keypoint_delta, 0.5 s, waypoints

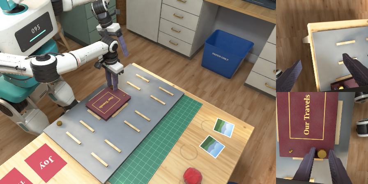R -107 823 810, 0 100 0, -72 0 69, 34. L -83 739 982, 32 94 -12, 75 -33 -58, 104. Base. Camera 880, 2 73 68, 100 -3 0

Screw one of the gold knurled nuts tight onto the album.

R499500501511501559490501440 L500500499500501501499500501 B500500500
